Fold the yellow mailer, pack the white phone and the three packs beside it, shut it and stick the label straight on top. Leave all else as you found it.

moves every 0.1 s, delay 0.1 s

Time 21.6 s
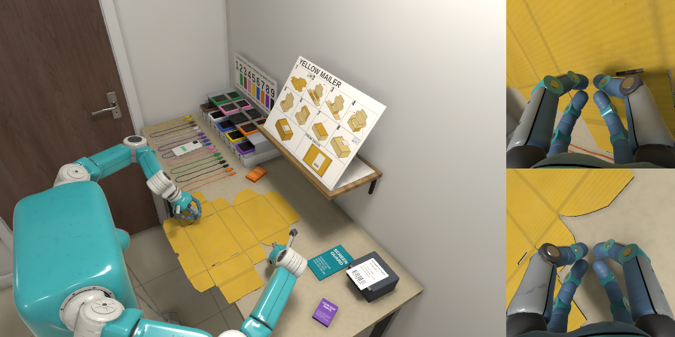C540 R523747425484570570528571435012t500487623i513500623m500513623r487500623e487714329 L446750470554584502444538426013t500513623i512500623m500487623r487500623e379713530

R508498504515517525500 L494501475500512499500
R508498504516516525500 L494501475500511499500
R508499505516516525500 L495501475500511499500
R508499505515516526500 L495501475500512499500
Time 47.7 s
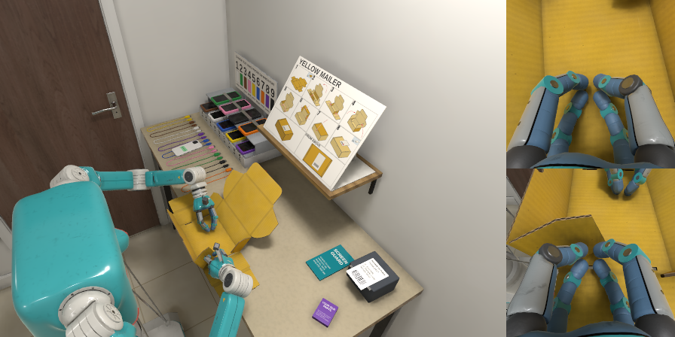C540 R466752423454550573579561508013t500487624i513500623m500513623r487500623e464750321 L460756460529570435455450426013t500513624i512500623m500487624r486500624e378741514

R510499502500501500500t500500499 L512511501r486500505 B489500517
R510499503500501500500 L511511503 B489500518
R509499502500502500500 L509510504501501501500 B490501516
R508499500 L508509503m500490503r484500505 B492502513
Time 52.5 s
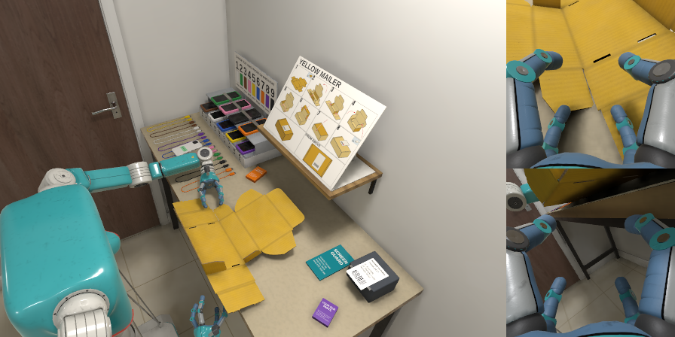C540 R464771391499489599536593510090t500448623i552500623m500552623r448500623e402768302 L460751488519537409433437460074t500545623i545500623m500457623r457500623e382730508

L493505490508500486500m500497501r496500500
L491502491511500480500m500497500
L490501491512500478500m500499500r490500500
L489502492511500478500r488500500
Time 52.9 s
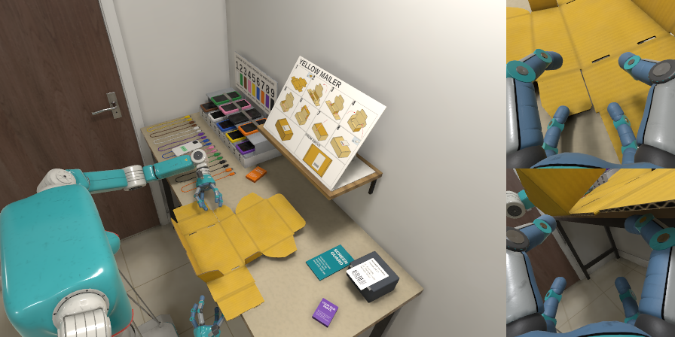C540 R464771391499489599536593510090t500448623i552500623m500552623r448500623e402768302 L457750485529545416421463452077t500545623i545500623m500454623r463500623e372737511

L489502492511501478500m500501500r486500500e472522499
L489503491511501479500r484500500
L488504491511500479500r483500500
L488505492511500479500r482500500
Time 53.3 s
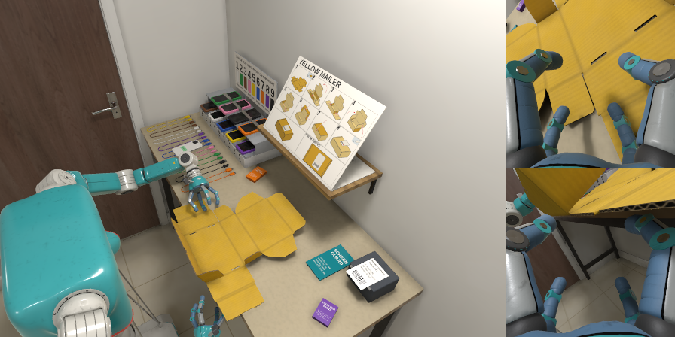C540 R464771391499489599536593510090t500448623i552500623m500552623r448500623e402768302 L454749483544548424414499449077t500545623i545500623m500455623r462500623e361744512

L488506492511500479500r481500500
L490506494507500486500r480500499
L494506496502500495500r480500499
Lr480500498
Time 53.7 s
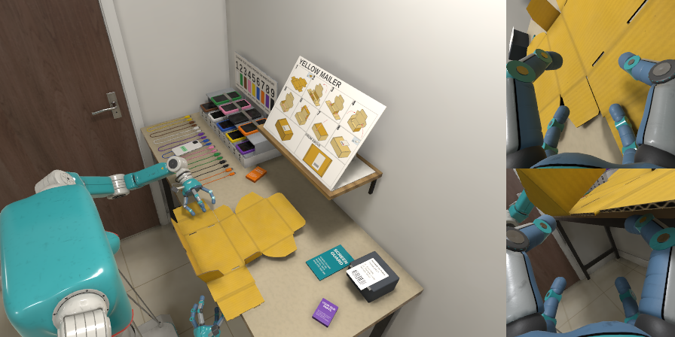C540 R464771391499489599536593510090t500448623i552500623m500552623r448500623e402768302 L451749481554547430416524451077t500545623i545500623m500455623r458500623e354748511

hold
R499499500 Lr481500498
R492499493 L498502500r481500498
R482498483 L498496500r480500498
R481490478499500502500 L499492497495498506500
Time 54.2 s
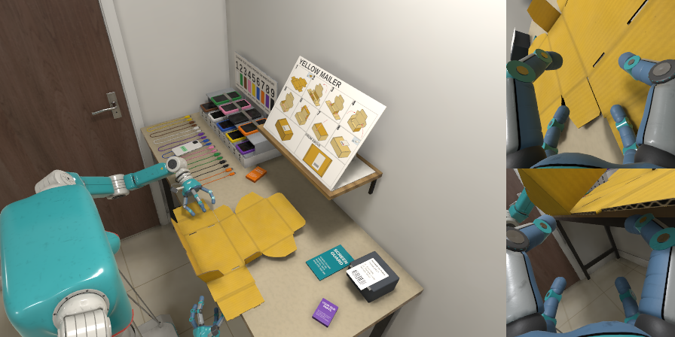C540 R462771389499489599536593510090t500448623i552500623m500552623r448500623e398767300 L451748481554547430416524451077t500545623i545500623m500455623r454500624e354748511

R487477478499500504500 L501492493492494512500
R496464478499499506500 L504495487490491518500r491500498
R502456479498499508500 L506498483488490522500r497500499e513498497
R511456485498499510500 L507500482487490523500r501500500e515499495
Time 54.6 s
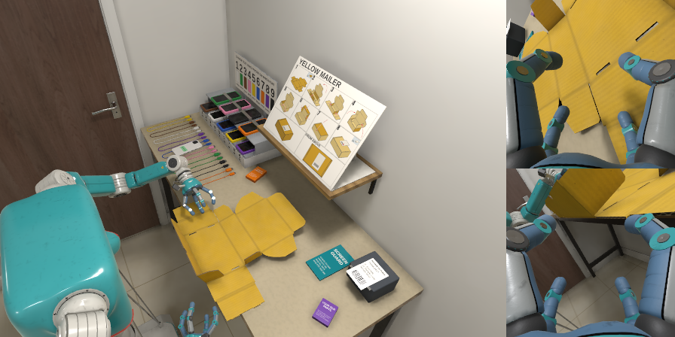C540 R458761380499491600530595508090t500448623i552500623m500552623r448500623e396760289 L453746477551549430419502442077t500545623i545500623m500455623r442500622e358746511

R520462492498499512500 L507500484488490521500r504500501e513498496
R531469502498498513500 L506501487490491519500r507500501e511498496
R541476510497499515500 L506501489492492516500r511500501
R546480515497499516500 L506502489492493514500r510500501
